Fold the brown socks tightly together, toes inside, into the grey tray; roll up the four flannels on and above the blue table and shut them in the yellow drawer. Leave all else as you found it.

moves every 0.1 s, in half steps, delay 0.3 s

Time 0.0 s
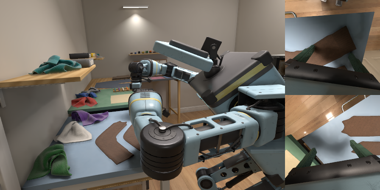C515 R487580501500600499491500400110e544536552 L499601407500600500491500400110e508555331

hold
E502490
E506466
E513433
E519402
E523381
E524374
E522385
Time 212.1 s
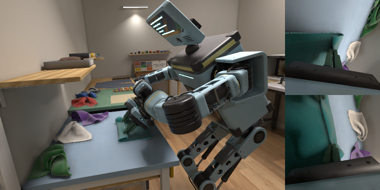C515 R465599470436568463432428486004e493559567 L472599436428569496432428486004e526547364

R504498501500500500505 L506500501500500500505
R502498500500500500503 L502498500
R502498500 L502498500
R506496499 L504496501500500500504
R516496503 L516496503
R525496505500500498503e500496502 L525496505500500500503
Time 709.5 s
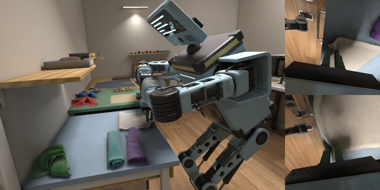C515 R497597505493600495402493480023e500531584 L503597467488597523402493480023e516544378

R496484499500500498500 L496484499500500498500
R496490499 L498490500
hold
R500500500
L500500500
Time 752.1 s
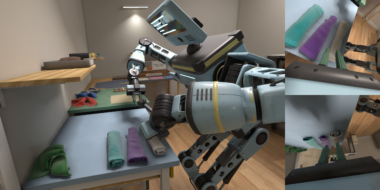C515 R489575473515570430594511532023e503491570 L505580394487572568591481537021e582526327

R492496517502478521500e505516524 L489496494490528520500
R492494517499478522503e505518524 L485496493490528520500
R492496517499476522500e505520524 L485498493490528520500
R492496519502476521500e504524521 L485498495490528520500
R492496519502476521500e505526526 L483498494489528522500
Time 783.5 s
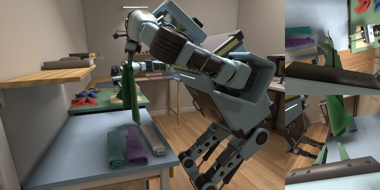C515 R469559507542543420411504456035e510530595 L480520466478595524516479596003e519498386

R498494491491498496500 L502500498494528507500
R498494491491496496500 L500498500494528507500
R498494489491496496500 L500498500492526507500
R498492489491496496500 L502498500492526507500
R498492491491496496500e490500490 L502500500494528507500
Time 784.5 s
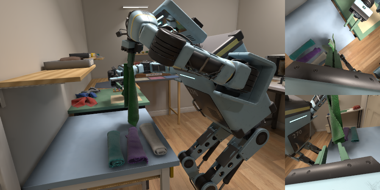C515 R468555502550524417414501449035e505532590 L481520466478595524564495577003e518499387

hold
R500500498 L500500500
hold
hold
L500500500500502500500
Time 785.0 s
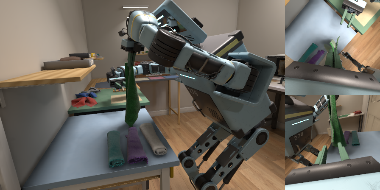C515 R467554500552518416415500447035e504534588 L482519466478595524576501565003e518500387

hold
hold
hold
hold
hold
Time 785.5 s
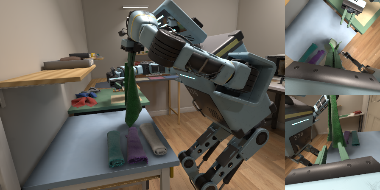C515 R467554500552518416415500447035e504534588 L482519466478595524576501565003e518500387

hold
hold
hold
hold
hold
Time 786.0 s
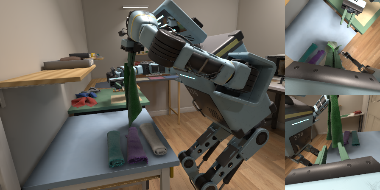C515 R467554500552518416415500447035e504534588 L482519466478595524576501565003e518500387

hold
hold
hold
hold
hold
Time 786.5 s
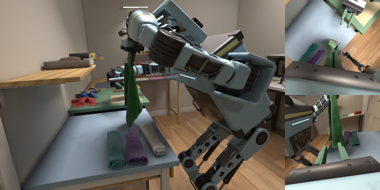C515 R467554500552518416415500447035e504534588 L482519466478595524576501565003e518500387

hold
hold
hold
hold
hold
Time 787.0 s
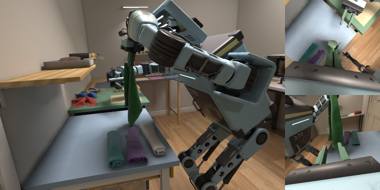C515 R467554500552518416415500447035e504534588 L482519466478595524576501565003e518500387

hold
hold
hold
hold
hold
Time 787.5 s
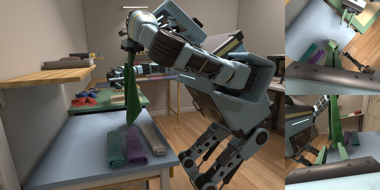C515 R467554500552518416415500447035e504534588 L482519466478595524576501565003e518500387

hold
hold
hold
hold
hold
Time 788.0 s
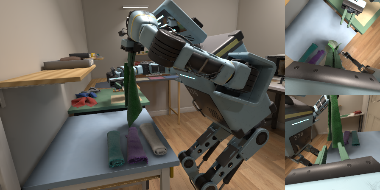C515 R467554500552518416415500447035e504534588 L482519466478595524576501565003e518500387

hold
hold
hold
hold
hold
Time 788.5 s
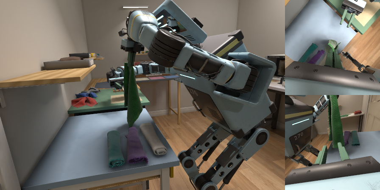C515 R467554500552518416415500447035e504534588 L482519466478595524576501565003e518500387

hold
hold
hold
hold
R509496496502504500500
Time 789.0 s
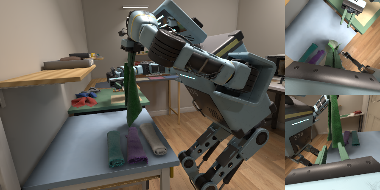C515 R467554500552518416415500447035e504534588 L482519466478595524576501565003e518500387

R518492492506510501500
R528486485509518504500
R535484481513522505497
R536488475515524505500
R535492471515526505500
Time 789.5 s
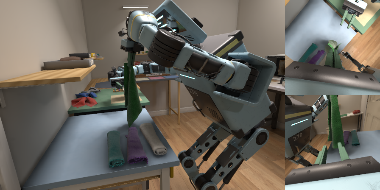C515 R469553499549520415413500450035e506533591 L481519466478595524576501565003e518500387

R531498468514526503500
R529502467514524503497
R526504463513524505500e514480511
R525504460513522505500e505476505
R517504467509518504500e501480496
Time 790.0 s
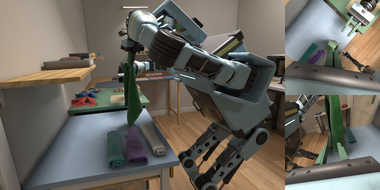C515 R479550492527533410404502472032e516529599 L482519466478595524576501565003e518500387

R511502476507512504500
R504500489504506501500
hold
hold
hold
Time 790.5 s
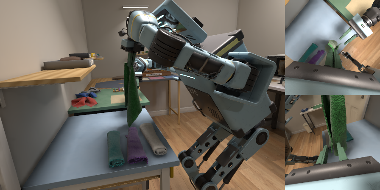C515 R484551483510543410401500489029e517524600 L482519466478595524576501565003e518500387

hold
R501504494
R502506488500500500497
R503508484
R502510480500500500496
R503510478
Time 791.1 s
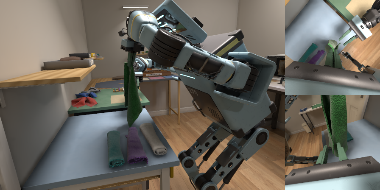C515 R485551482509544410400500490029e517524600 L482519466478595524576501565003e518500387

R503510478500500500494
R502510480
R501508486
R500504492
hold
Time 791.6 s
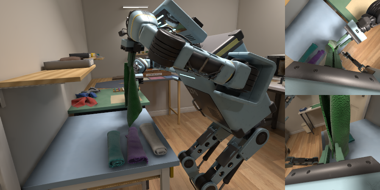C515 R485554476509544410400500490018e513523596 L482519466478595524576501565003e518500387

hold
R500500500500500500493
hold
hold
hold
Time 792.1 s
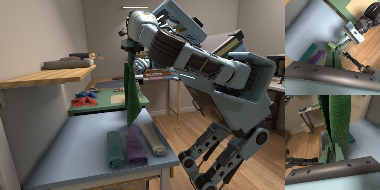C515 R485555475509544410400500490017e511523595 L482519466478595524576501565003e518500387

R500500500500500500495
hold
hold
hold
hold
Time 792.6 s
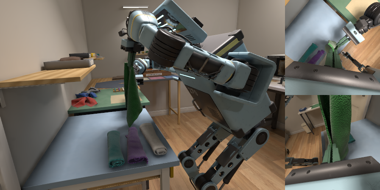C515 R485555475509544410400500490004e511523595 L482519466478595524576501565003e518500387

hold
hold
hold
hold
hold
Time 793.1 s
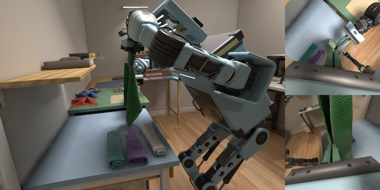C515 R485555475509544410400500490004e511523595 L482519466478595524576501565003e518500387

hold
hold
hold
hold
hold
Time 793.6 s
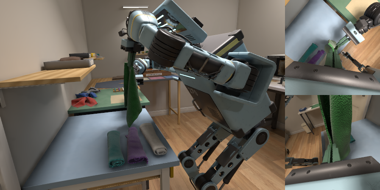C515 R485555475509544410400500490004e511523595 L482519466478595524576501565003e518500387

hold
hold
hold
hold
hold
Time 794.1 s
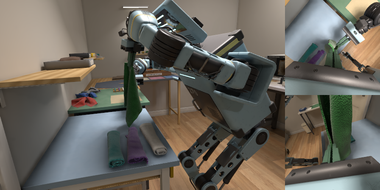C515 R485555475509544410400500490004e511523595 L482519466478595524576501565003e518500387

hold
hold
hold
hold
hold
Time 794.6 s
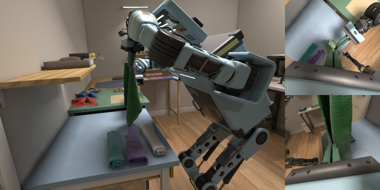C515 R485555475509544410400500490004e511523595 L482519466478595524576501565003e518500387

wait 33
R500500502502500500500 L500500500500494498500
R501498504 L502500500503486497500
R501498506504498501500 L502502498505480495500
R499498506504498501500 L502502498506476493500e505492497
R499496506504500501500 L502502498506472491500
R500496508506500501500 L504500499506470491500
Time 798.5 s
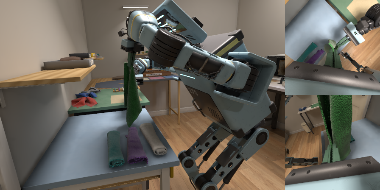C515 R486555475509545411400500490004e511523595 L482519466478595524571499570003e518500387

R500498508506500501500 L504500499506472491500
R498498508504500501500 L502502498506472491500
R498496508504498501500 L502502498506470489500
R498496508506498501500 L504502501506470489500
R498496508506500501500 L504502501506472491500
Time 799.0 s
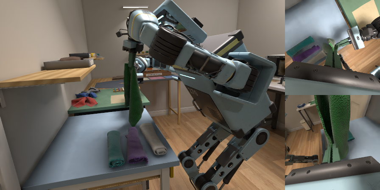C515 R485554477509549413401500490004e512521596 L483520466479595523553491584003e519499386

R500496510504500501500 L502502498506472493500
R500496510504500501500 L502500498506470491500e505492495
R500496508506500501500 L504500499506470491500
R500496508506500501500 L504502499506472491500
R498496508506498499500 L502504498506472491500
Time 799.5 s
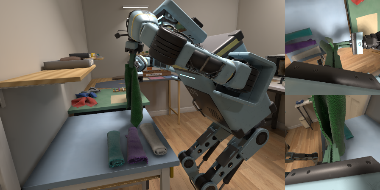C515 R485553479509552415401499489004e513520596 L483520465481595523527482595003e519498386

R498496510508498500500 L502502498506470491500
R498496510510500502500e502484498 L502502498504472491500
R499494512510500502500e504482499 L504502499504472491500
R499494512508498502500 L504502501506470491500e505492497
R499496512508498502500 L504502501506470493500
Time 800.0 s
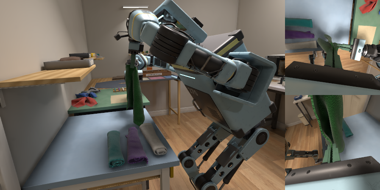C515 R485552482509557419401499488004e514518596 L484521465483596524498476597003e520497385

R500494510508500502500 L502504498504472491500
R500494510510500502500 L502504498504472491500
R499494512510500502500 L504502499504470491500
R499494512508500500500e500502500 L504502499506470491500
R499492512508498500500e498504500 L504504499506472491500
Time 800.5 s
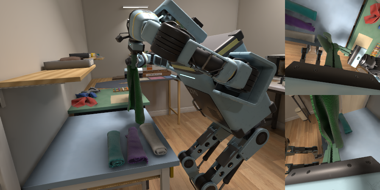C515 R485550485509565424401498487004e515514596 L485522465485596523468473591003e521496385

R499492512510498502500e498502500 L504504499504472491500
R499492512510500502500e500492498 L504504499504472493500
R499492512510500502500e500492498 L502504498504472493500
R498492512512498502500e495496495 L502504498504470491500
R498492512514498501500 L504504501504470491500
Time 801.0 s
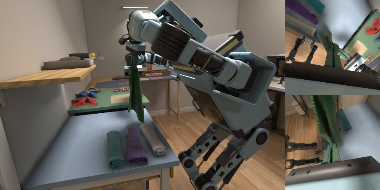C515 R485548489508571430401498486004e515514596 L486523465486596523442473577003e521495384

R499492514514500501500 L504504501504472491500e504492499
R499492514514500503500e495492493 L504504499504472491500
R499490514516498503500e491496492 L504504499504472491500
R499488512516498501500e490494490 L504504499504472491500
R499488512516498501500e490492490 L504504499504470491500
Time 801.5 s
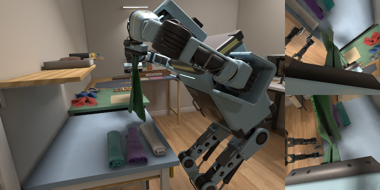C515 R484546492508578438401499486004e514512595 L487524464487596523423476559003e522494383

R499488514516498503500e492492490 L504506499504470491500
R499488514516498503500e492492490 L506506499502472490500
R499486514516500501500e490490488 L506508499502472488500
R499484512516500501500e489488485 L504506501504472491500
R499484512518498504500e486490481 L504508499504470491500
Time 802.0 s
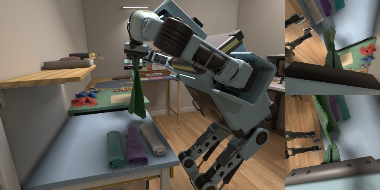C515 R484543496507587450401498484004e512510592 L488525464489597523408481535003e523493383

R501484515522498505500e482492478 L506508499502470490500
R501480515526498503500 L506508499502472490500
R501478515528498504500 L508510502502472490500
R501476513528496504500 L508512500502472490500
R501474513528496504500 L508512500502472490500
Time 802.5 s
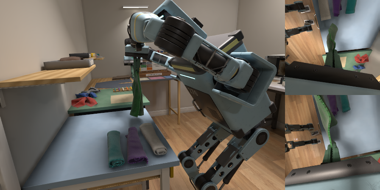C515 R484539499504594466402498482004e508508588 L490527464492597523401490508003e524492382

R499478512522498503500 L506510499502476490500
R500484508516500503500 L504508501501484494500e505494497
R501492504508500502500 L502504500501492496500
hold
L500500500
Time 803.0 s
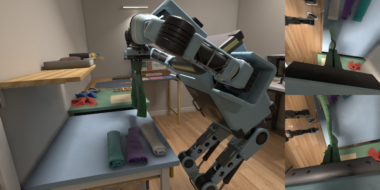C515 R484532503502599490402500479004e505500580 L492530464495597523402499483003e524492381

hold
hold
hold
hold
hold
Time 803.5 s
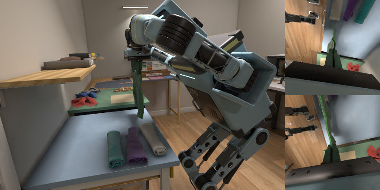C515 R484531503501600493402500480004e505498579 L492531464495597524402500479003e524492381

hold
hold
hold
hold
hold
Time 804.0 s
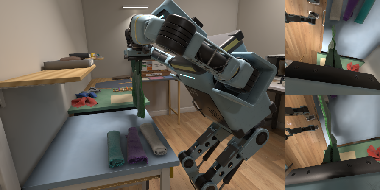C515 R484531503501600493402500479004e505498579 L492531464495597524402500479003e524492381

hold
hold
hold
hold
hold
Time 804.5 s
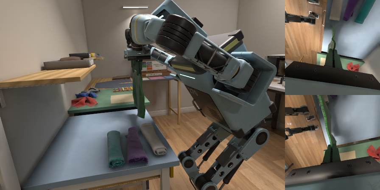C515 R484532503501600493402500479004e505498579 L492531464495597524402500479003e524492381

hold
hold
hold
hold
R505504503 L505504503
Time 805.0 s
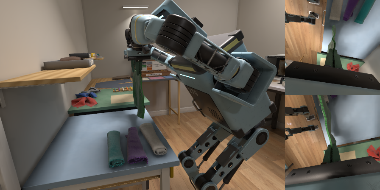C515 R484531503501600493402500479004e505498579 L492531464495597524402500480003e524492381

R512510509 L514508509
R522514513 L524514513
R528516514 L527518516500500502500
R532518515 L531518517
R534518515500500498500 L534516515
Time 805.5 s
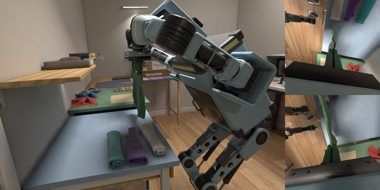C515 R485533504501600493402500479004e505499580 L494532465495597524402500479003e524492381

R534516513e506518518 L534516515
R534516511e505518515 L534516513
R534516511 L535516509
R535512509 L535514509e506490499
R537512508 L537512508
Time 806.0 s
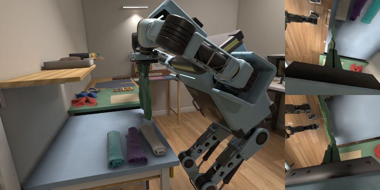C515 R494537508502600493402500480004e508503585 L502536469494597523402499480003e524491382

R537512508 L537510508
R537512508 L537512508e496506499
R538512506 L537514508e487520501
R536516506500500498500e501514506 L536516506500500498500
R533520507e499518506 L535518507501500496500
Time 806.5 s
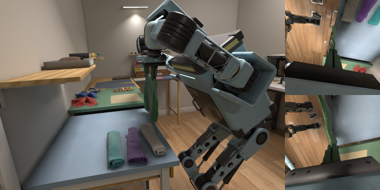C515 R505541511502600493402500480004e511505590 L513540472494597523402499479003e525490382

R531522507501500496500 L533522507501500496500
R529524506501500496500 L529528506501500496500
R520532504501500494500 L518532504501500494500
R506536501 L504534501
R488532498 L488532498
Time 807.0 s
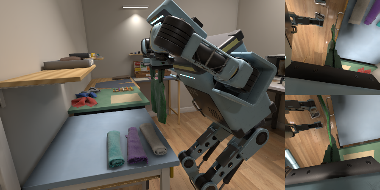C515 R514546513503600494402502480004e512508592 L522545474496597524402501480003e523492383

R478524495 L478526495
R469514493500500502500 L467514493500498502500
R461506492499500504500 L461504492499500504500
R459502491499500506500 L459502491499500506500
R461500492499500506500 L459502491499498506500
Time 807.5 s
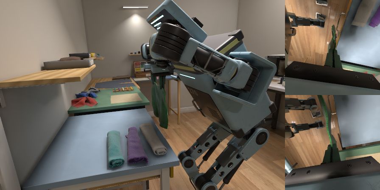C515 R514554513506600494402504480004e511512592 L522553474499597524402504480003e521497383

R461500492499498504500e494494491 L461500492499498504500
R459500491499500504500 L461498492499500504500e503498495
R458498493499500506500 L459498491499500506500
R460498494 L459498491
R461500492499500504500 L459500491499500504500
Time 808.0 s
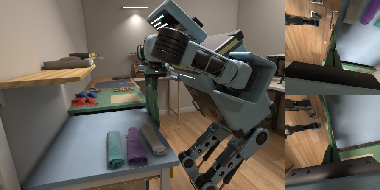C515 R503555510502600493402500479004e508513590 L511554471495597523402499479003e520500381

R459500491499500504500 L459500491501500506500
R459500491499500504500 L459498491
R461498492499500506500 L461498492499498504500
R461498492499500506500 L461500492499498506500
R459498491499500504500 L461500492
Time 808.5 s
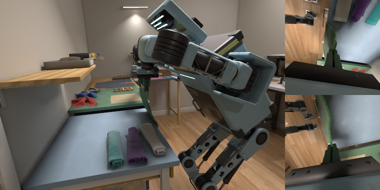C515 R491555508498600493402496479004e505513587 L499554469490597523402495480003e520501380

R459500491499500504500 L459498491499500504500e499498504
R459500491499500506500 L459498491499500506500
R461500492 L458498493
R461500492499500504500e492494488 L461500492499500504500
R459500491499500506500 L459500491499500506500
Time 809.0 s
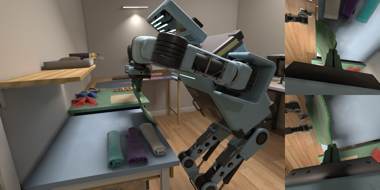C515 R481554506494599492402493480004e503514584 L489554467487597522402492480003e519502381

R458498493 L459500491499498506500
R461498492499500504500 L459498491499498504500
R461498492499500506500 L461498492499500504500
R459498491499500506500 L461498492499500506500
R459500491499500506500 L460500494499500506500e498496510
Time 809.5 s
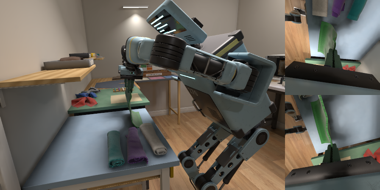C515 R470554504490599491403489480004e500513581 L478553464483596521403487480003e518504382

R461500492 L459500491499500506500
R460498494499500506500 L459498491499500506500
R459498491499500506500 L459498491499500506500
R461498492499500506500 L461498492499498506500
R469498493 L469498493499498506500
